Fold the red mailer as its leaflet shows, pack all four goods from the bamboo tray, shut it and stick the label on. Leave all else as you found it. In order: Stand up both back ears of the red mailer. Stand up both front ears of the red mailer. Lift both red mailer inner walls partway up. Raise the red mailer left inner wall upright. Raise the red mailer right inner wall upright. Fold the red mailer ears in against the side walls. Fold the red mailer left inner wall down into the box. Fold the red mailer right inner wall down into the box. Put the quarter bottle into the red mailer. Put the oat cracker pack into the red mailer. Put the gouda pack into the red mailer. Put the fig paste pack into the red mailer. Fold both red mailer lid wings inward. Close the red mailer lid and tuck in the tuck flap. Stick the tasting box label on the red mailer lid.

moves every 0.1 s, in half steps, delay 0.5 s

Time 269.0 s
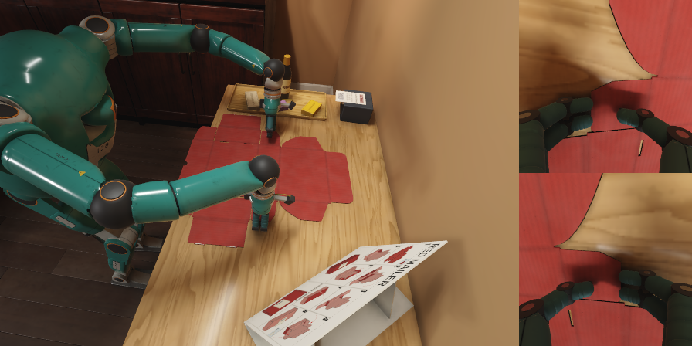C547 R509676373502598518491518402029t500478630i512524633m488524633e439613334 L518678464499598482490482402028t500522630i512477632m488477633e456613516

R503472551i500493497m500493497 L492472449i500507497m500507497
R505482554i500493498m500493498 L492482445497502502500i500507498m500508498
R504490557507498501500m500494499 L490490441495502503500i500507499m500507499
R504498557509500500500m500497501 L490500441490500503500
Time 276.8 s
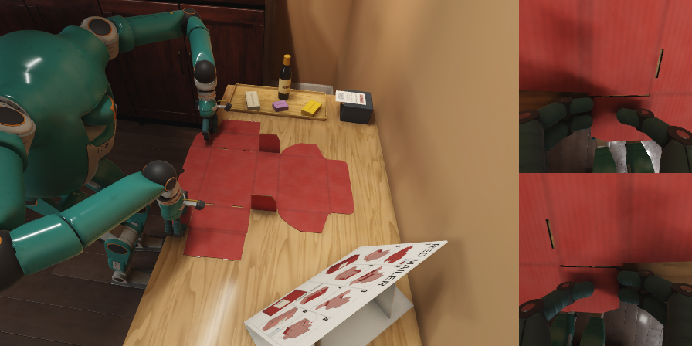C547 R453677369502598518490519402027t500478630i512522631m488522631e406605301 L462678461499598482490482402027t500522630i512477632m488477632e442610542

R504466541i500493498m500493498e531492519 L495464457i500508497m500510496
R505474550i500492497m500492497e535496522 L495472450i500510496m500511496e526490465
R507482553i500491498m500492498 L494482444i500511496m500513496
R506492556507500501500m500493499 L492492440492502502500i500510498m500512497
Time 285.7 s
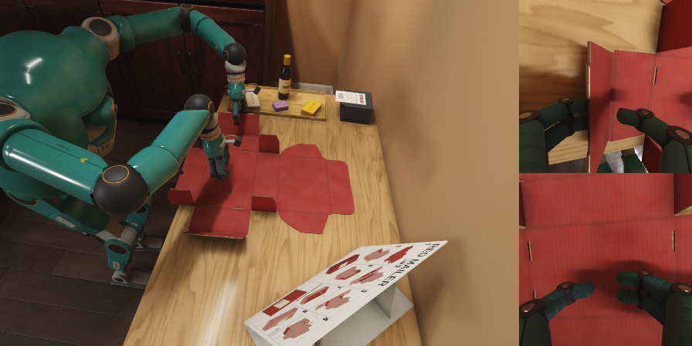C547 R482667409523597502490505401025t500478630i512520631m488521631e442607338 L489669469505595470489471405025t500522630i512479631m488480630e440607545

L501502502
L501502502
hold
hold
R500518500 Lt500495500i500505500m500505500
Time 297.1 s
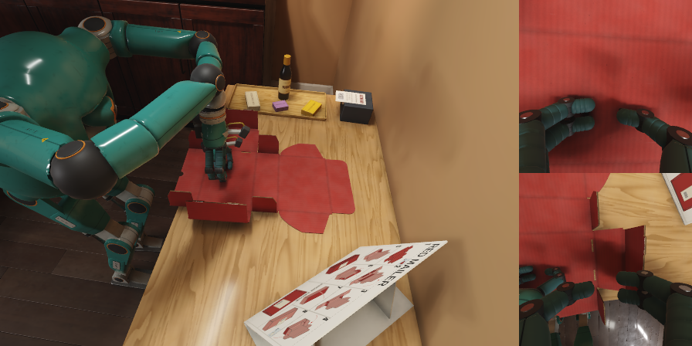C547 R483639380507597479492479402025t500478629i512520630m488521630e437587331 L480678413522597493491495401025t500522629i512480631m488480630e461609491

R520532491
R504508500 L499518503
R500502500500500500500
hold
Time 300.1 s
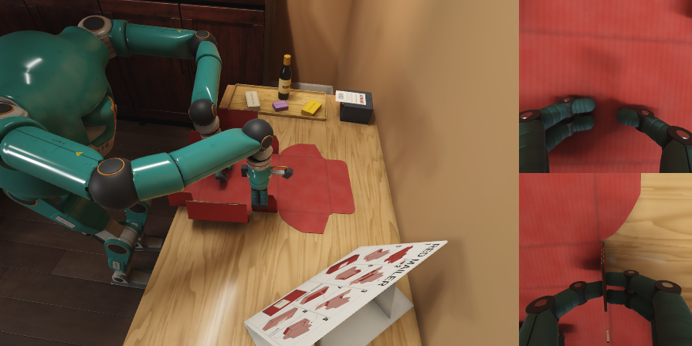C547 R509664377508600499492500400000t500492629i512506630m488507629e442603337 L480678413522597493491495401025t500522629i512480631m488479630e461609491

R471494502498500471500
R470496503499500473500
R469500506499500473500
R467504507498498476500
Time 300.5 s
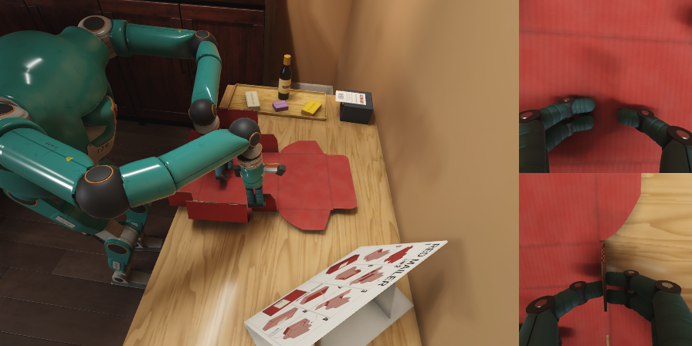C547 R507663377520598498493500400000t500492629i512506631m488507630e439602332 L480678413522597493491495401025t500522629i512480631m488479630e461609491

R464510506499498482500
R464516506499498487500
R464522506500498491500i500487492m500492496
R464526506
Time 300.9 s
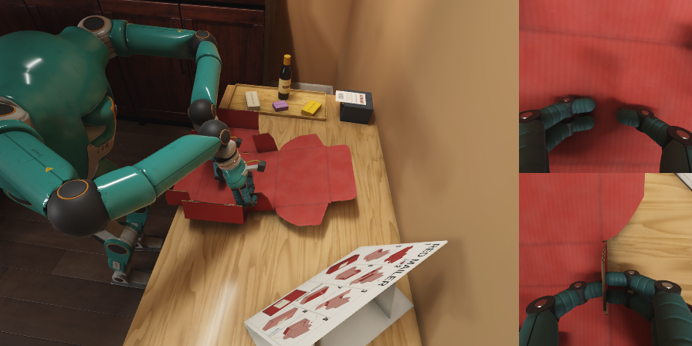C547 R502662377540592496492499400000t500491629i512507631m488506630e432600323 L480678413522597493491495401025t500522629i512480631m488479630e461609491

R468530504
R474532503
R479532503e496508497
R488526502e500502500
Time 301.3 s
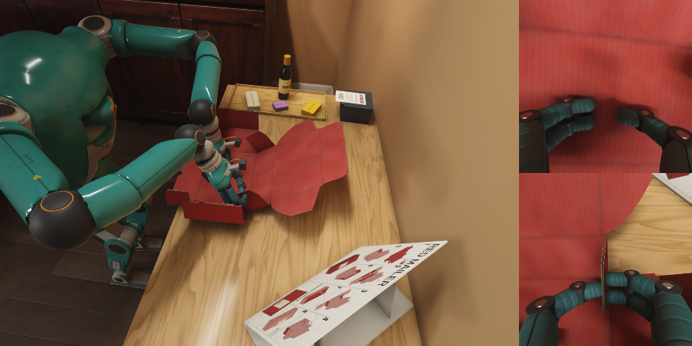C547 R496663378553585496492500400000t500491630i512507630m488506630e428601317 L480678413522597493491495401025t500522629i512480631m488479630e461609491

Lm500487508
hold
hold
L494474510
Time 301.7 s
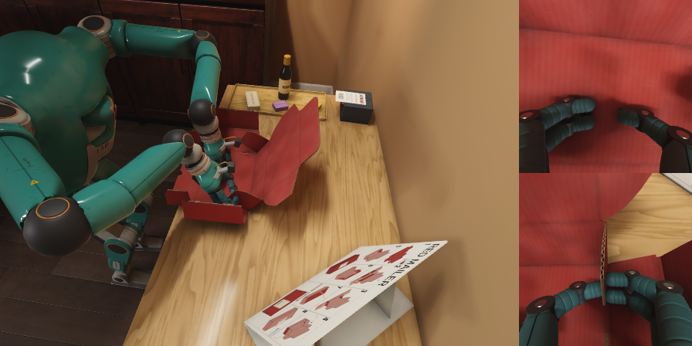C547 R490666378554584496492500400000t500491629i512507629m488506630e426603315 L480678413522597493491495401025t500522629i512480631m488480630e461609491

L484428513
L478398514m500497501
R500512500i500488494m500492494 L470398521m500508495
L457420542502500499500m500511493
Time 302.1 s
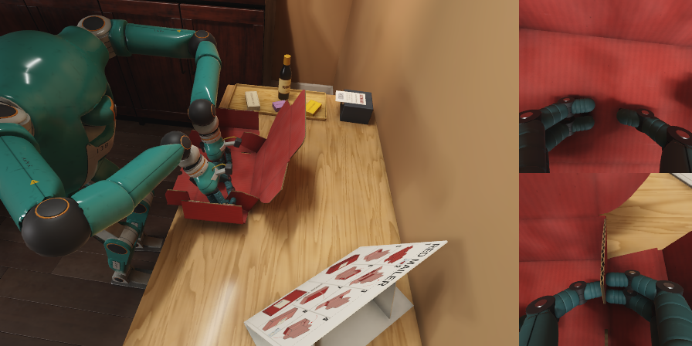C547 R488667378554584496492500400000t500491629i512507629m488506631e426603315 L480678413522597493491495401025t500522629i512480631m488479630e461609491

L446444564505500497500
L441472579505500497500
L438492587505500497500e482478567
L454512594506500499500
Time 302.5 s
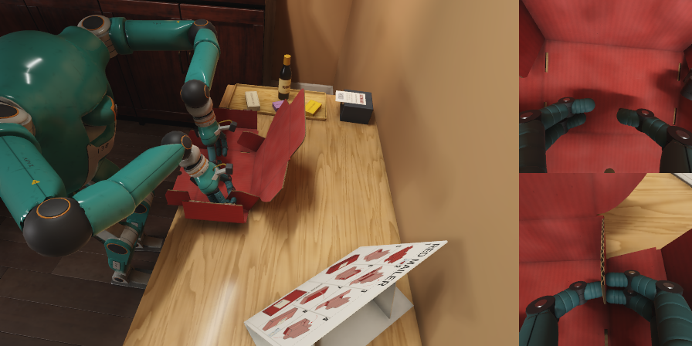C547 R489668378554584496492500400000t500492629i512507629m488506631e426603315 L476663416523597493491495401030t500522629i512480631m488469637e461602494

L475522591504500500500
L490520560503500501500
L497506520
hold
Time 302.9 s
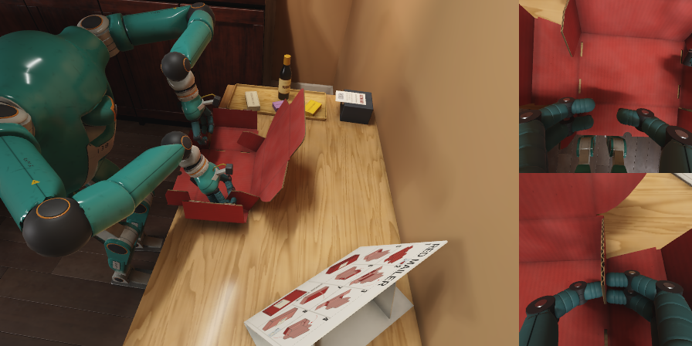C547 R489668378554584496492500400000t500492629i512507629m488506630e426603315 L463652432526597495491498400025t500522629i512480631m488479631e458592509

hold
L503502501
Ri500488495m500491494
hold
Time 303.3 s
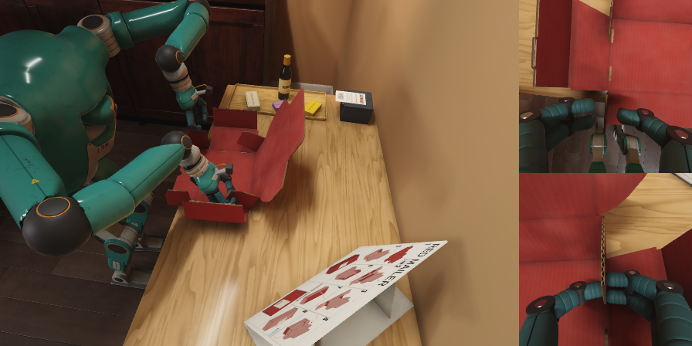C547 R489668379554584496492500400000t500492629i512507629m488506630e426603315 L459655445526596497490499400025t500522629i512480631m488479631e454593521

L502506499t500497500i500505500m500505500
L501524497
L499542494i500505500m500505500
L499550494t500497500i500505500m500505500
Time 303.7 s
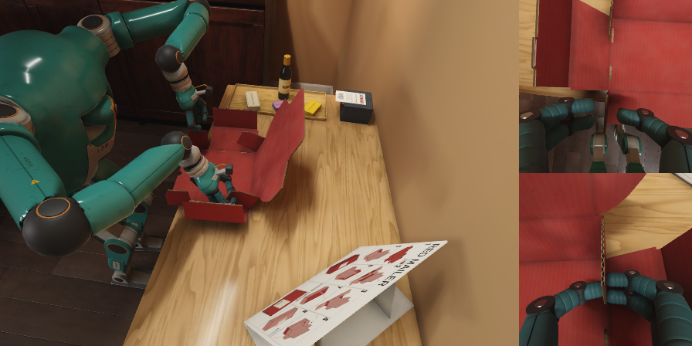C547 R489668378554584496492500400000t500492629i512507629m488506630e426603315 L459655445526597497490500400025t500522629i512480631m488479631e454593521

L500544496t500497500i500505500m500505500
L501524497t500496500i500505500m500505500
L501508497500502500500t500496500i500506500m500505500
Lt500496500i500506500m500505500
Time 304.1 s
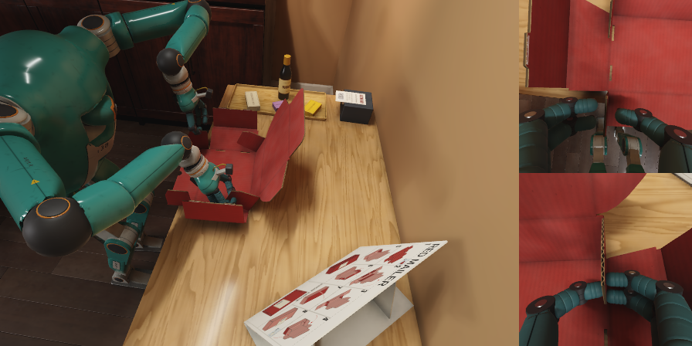C547 R489668378554584496492500400000t500492629i512507629m488506630e426603315 L459658445526597498490500400019t500519630i512484631m488483631e454594521

Lt500496500i500506500m500505500
L501500497t500496500m500505500
Lt500495500m500504500
L501500497t500499499i500502499m500501499
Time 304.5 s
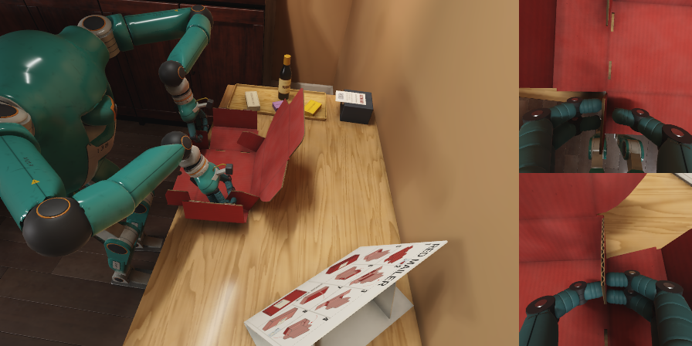C547 R489668378554584496492500400000t500492629i512507629m488506630e426603315 L459665444526597497490500400010t500516630i512489631m488488631e455600519

Lt500495495i500506495m500504496
L501500497t500490492i500510493m500509494
Lt500487491i500511492m500510493
L502500499t500488492
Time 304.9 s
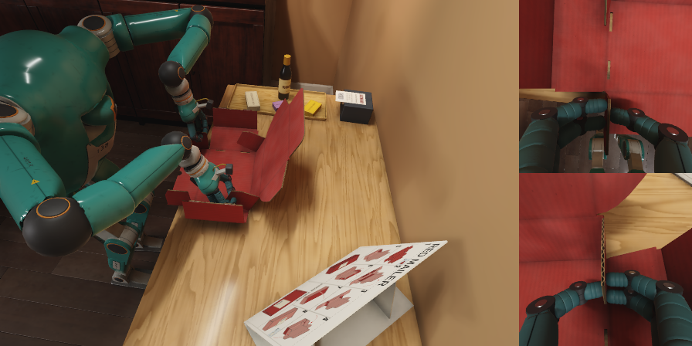C547 R489668378554584496492500400000t500492629i512507629m488506630e426603315 L459665443526597497490500401001t500512630i512494632m488494631e456600519

Li500512493
Ri500488496m500490493
Lm500510495
hold
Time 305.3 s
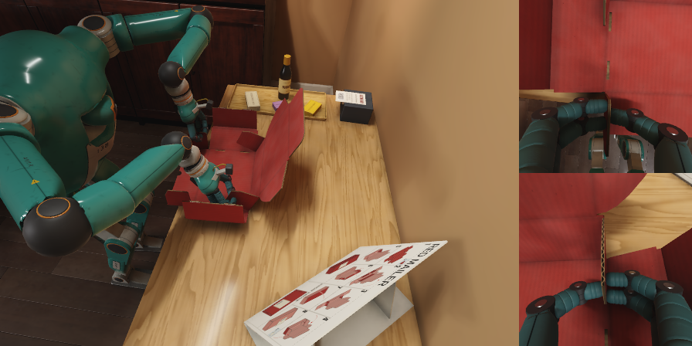C547 R489668378554584496492500400000t500492629i512507629m488506630e426603315 L459666443526597497490500401000t500510629i512495630m488495630e456600518

hold
L506500499501500513500
L512500498503500526500
L519498497502500533500e501494497
L523500496502500533500
L526502497502500533500
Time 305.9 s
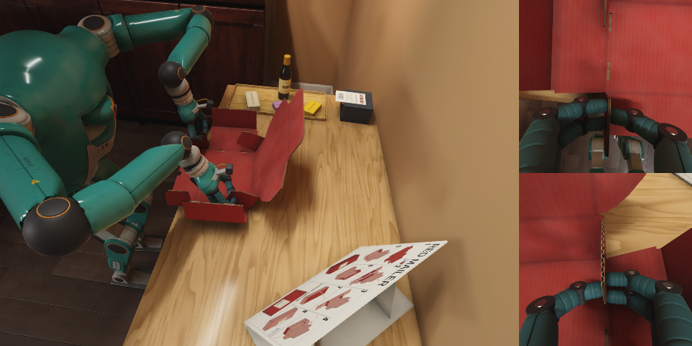C547 R489668378554584496492500400000t500492629i512507630m488506630e426603315 L459666443526597498490500401000t500510629i512495631m488495630e456600518

L528502496502500533500
L527504494502500533500
L527506494500500530500
Ri500488494 L529510495500500521500
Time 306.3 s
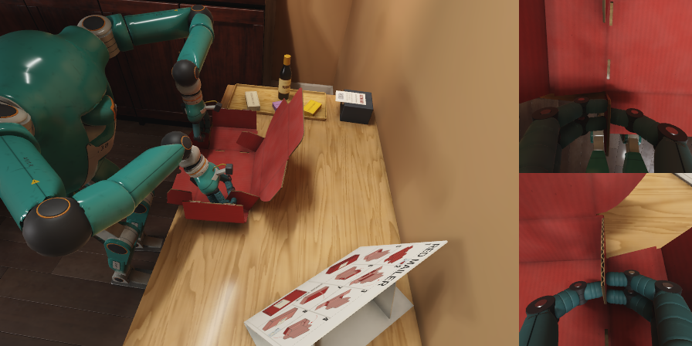C547 R489668378554584496492500400000t500492629i512507630m488506630e426603315 L461665443508600500490500401000t500510629i512495630m488495630e456599518

L532512496
L532516496499498494500
L534520495498498480500
L532524496496498472500
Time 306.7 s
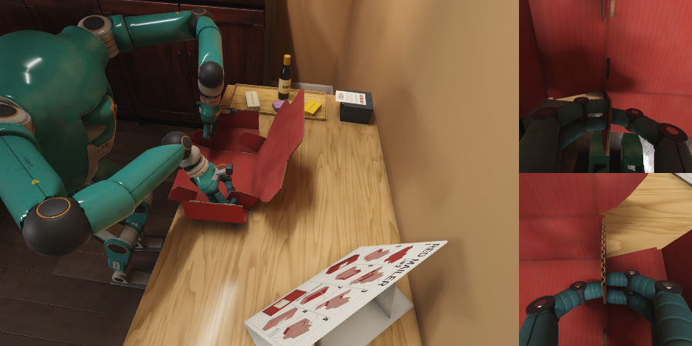C547 R489668378554584496492500400000t500492629i512507631m488506630e426603315 L466665443482598502489500401000t500510629i512495630m488495631e457602514

L531528494496498468500
L529532495495498466500
L528534496495498466500
L521534497496498468500
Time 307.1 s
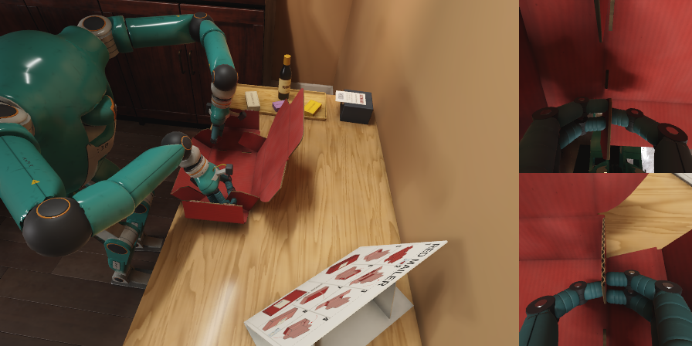C547 R489668378554584496492500400000t500492629i512507631m488506630e426603315 L471666442482598502489500401000t500510629i512495631m488494630e458603512

L517532497497498470500
L510530497497500479500
L505526497498500488500
L502520499499498494500
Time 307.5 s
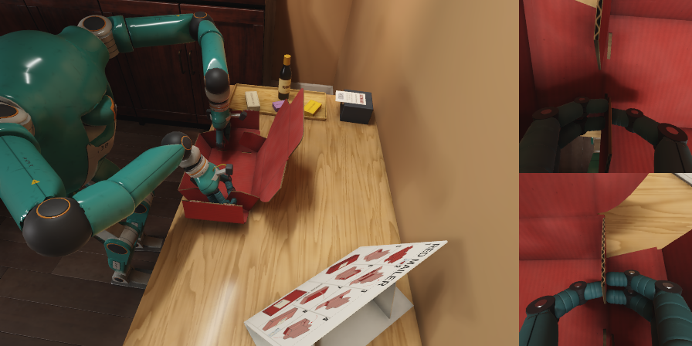C547 R489668378554584496492500400000t500492629i512507631m488506630e426603315 L477671441505600500489500401000t500510628i512496631m488494630e458603513

Rt500511493i500487493
hold
hold
R494518501
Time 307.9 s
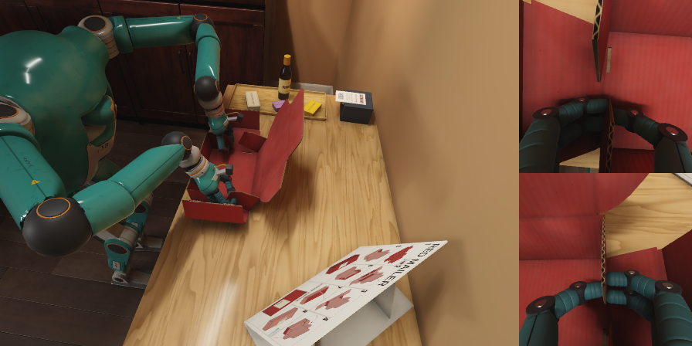C547 R489668378554584496492500400000t500492629i512507631m488506630e426603315 L480676441522597498489500401000t500510628i512496631m488494630e457605515

R488528502501500502500
R485536502500498500500
R488536500498496497500
R495526498498496488500
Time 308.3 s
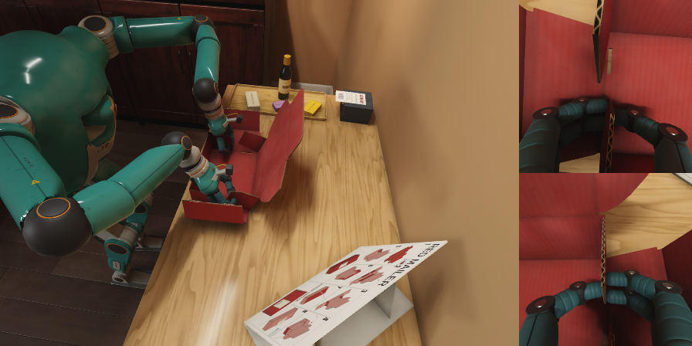C547 R489668378554584496492500400000t500492629i512507631m488506630e426603315 L481677441524597498490500401000t500510628i512496631m488494630e457606516

R499518498497496479500 Lt500489493i500512491
R499514498498498476500
R502514499498498480500
R502514499497498483500
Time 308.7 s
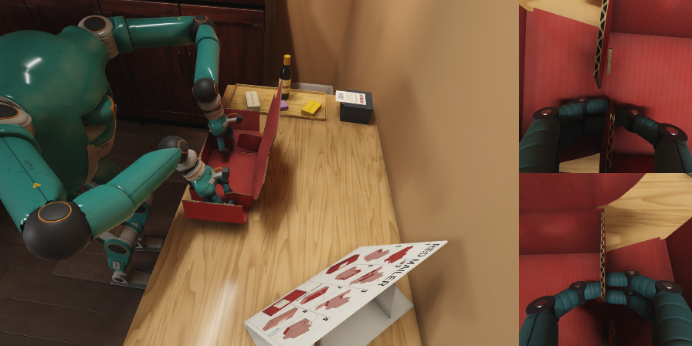C547 R486672378555583496492500400000t500492629i512507630m488506630e425605314 L481677441524597498490500401000t500510628i512496631m488494630e457606515

R502516499497500483500
R500518500498500488500t500512492m500491494
R499522498
hold
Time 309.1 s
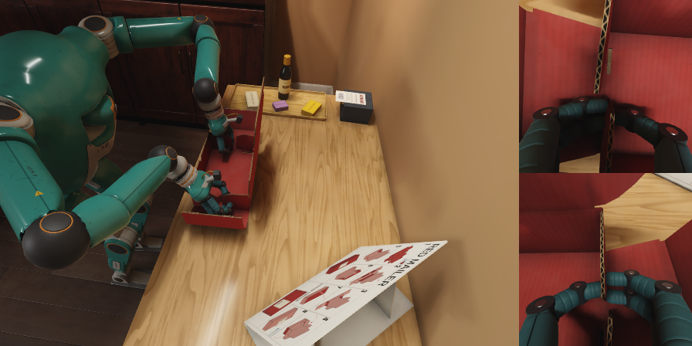C547 R486673378568573496494500400000t500492629i512507631m488506630e423610313 L481677441524597498490500401000t500510628i512496631m488494630e457606516

R499522498498500492500
hold
hold
R499522498499500494500 L499506498t500491496i500510493m500509496
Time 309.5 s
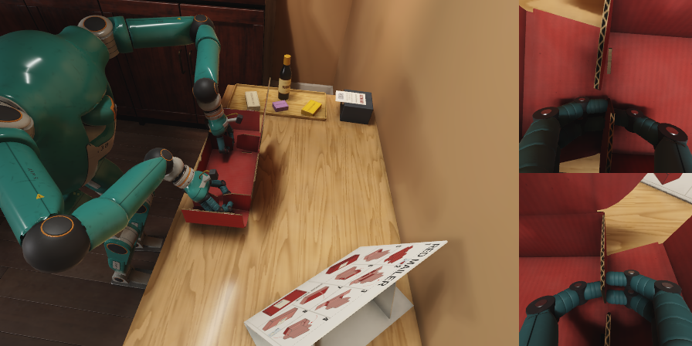C547 R486672379572569496495500400000t500492629i512507631m488507629e422611312 L481677441524597498490500401000t500510628i512496631m488494630e457606515

R499522498497500495500 L499504498t500497499i500504498m500503499
R499520498497500495500 Lt500501500i500499500m500499500
R499520498498500497500 Lt500502500i500498500m500498500
Lt500504500i500496500m500496500
L500502500t500504500i500495500m500496500e500492500
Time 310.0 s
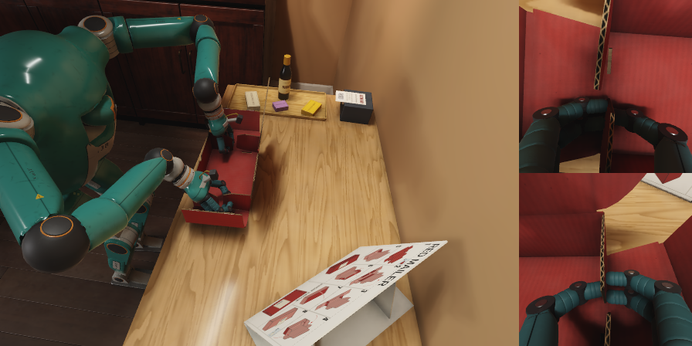C547 R486672378572569497494501400000t500492629i512507631m488507629e422611312 L481677441524597498490500401000t500510628i512496631m488494630e457606515

L500492500t500512500i500485499m500487500
L501474502t500508501m500485501
L500442500i500490500m500491501
L499412498i500496500
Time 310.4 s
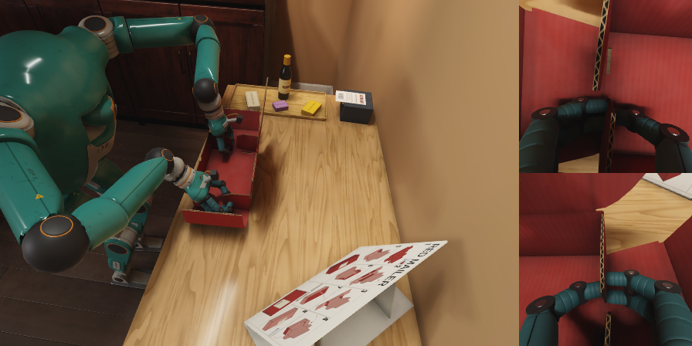C547 R486673378571570497494501400000t500492629i512507631m488507629e422611312 L481677441524597498490500401002t500512629i512494631m488492630e457606515

L498398497
L497400499498500501500
L501404506493500499500
L508412514485500497500
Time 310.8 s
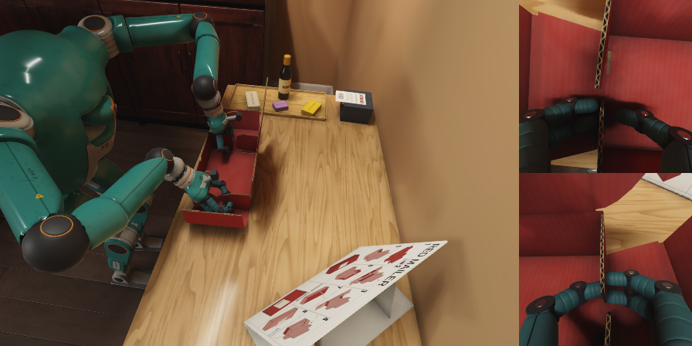C547 R486673378571570497494501400000t500492629i512507631m488507629e422611312 L480673441524597498490500400024t500522629i512482630m488480630e457604516

L513436523475498496500e469478563
L514460529468498495500e459490578
L517470534465498494500e453506581
L518470533464498493500e448506579
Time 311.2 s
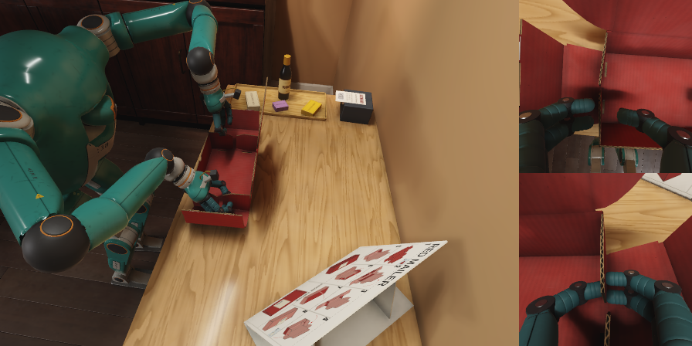C547 R486673378571570497494501400000t500492629i512507631m488507629e422611312 L480652441525597496490499401026t500522630i512479630m488479631e456593517

L518474533467498493500
L517474530468498492500
L511486519479498496500
L505496509
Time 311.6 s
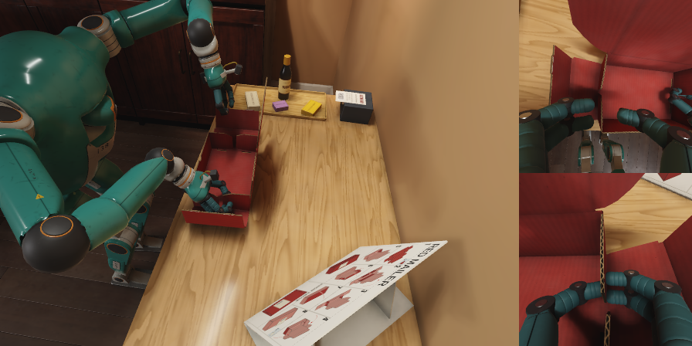C547 R486673378571570497494501400000t500492629i512507631m488507630e422611312 L482639446528593478491480403026t500522630i512479630m488479631e449588529

hold
hold
L502502499
hold
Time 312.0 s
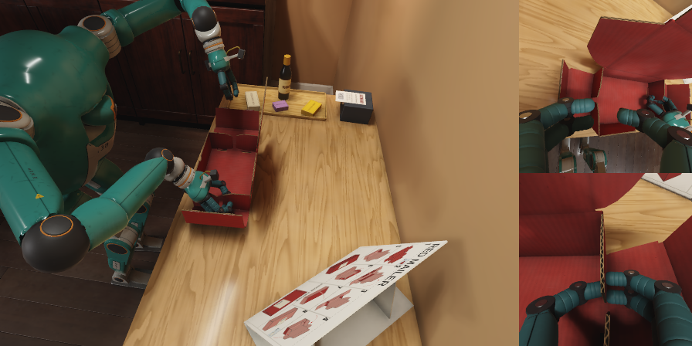C547 R486673378571570497494501400000t500492629i512507631m488507629e422611312 L486633452534584457491458410026t500522630i512479630m488479631e438589545

hold
L502502499
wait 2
L502502499t500502502i500498502m500499502
Lt500509509i500487511m500487511
Lt500531517i500468517m500468517
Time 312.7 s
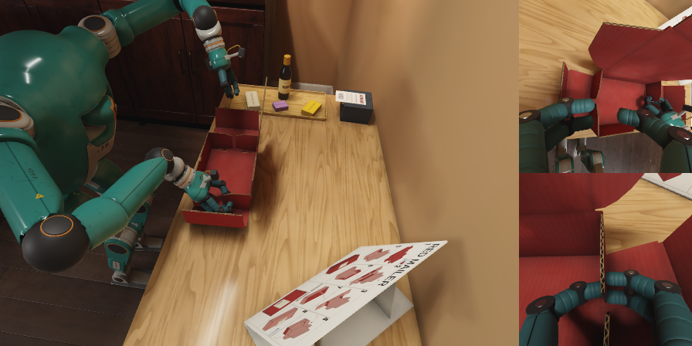C547 R486673379571570497494501400000t500492628i512507631m488507629e422611312 L486632452534583456491456410026t500522630i512479630m488479631e436590546

Lt500543514i500459514m500459514
Lt500540506i500464506m500464505
hold
Lt500512498i500487498m500487498
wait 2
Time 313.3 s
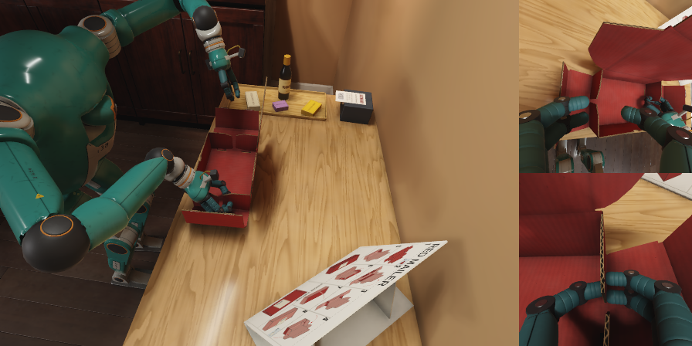C547 R486673379571570497494501400000t500492628i512507631m488507629e422611312 L486633452534583456491456410050t500533640i512466642m488466642e437590546

L506508515497502502500t500493500i500505500m500507500
L512514530494504506500t500488500i500512500m500512500
L514516538494502506500t500488500i500511500m500511500
L513516536493502504500t500491499i500510499m500510499
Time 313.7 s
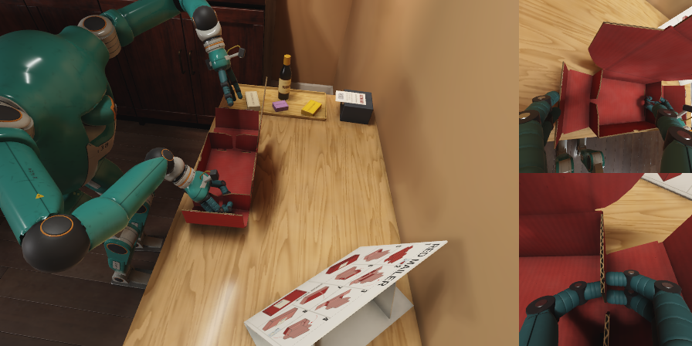C547 R486673379571570497494501400000t500492628i512507631m488507629e422611312 L486633452534583456491456410126t500573646i512430648m488430647e437590546

L512516534493504504500t500493500i500510500m500511500
L513516536494504506500t500495500i500511500m500511500
L513516536494502506500t500495500i500512500m500512500
L513516536494502506500t500494500i500511500m500511500
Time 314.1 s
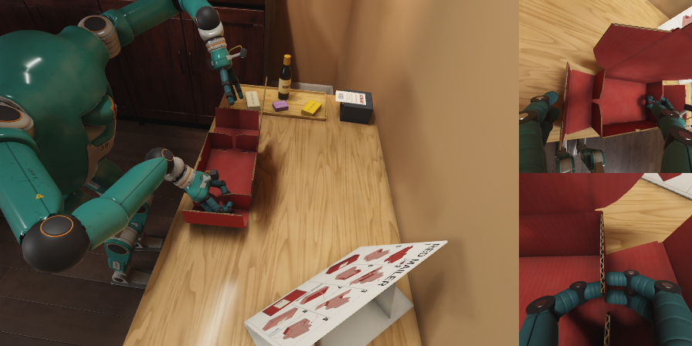C547 R486673379571570497494501400000t500492628i512507631m488507630e422611312 L487634455531583454490454412118t500568646i512433647m488433647e434591549

L513518536494504506500t500493500i500511500m500511500
L512518534494504506500t500492500i500512500m500512500
L510522531496502505500t500491500i500512500m500512500
L510528526497500502500t500491500i500512500m500511500
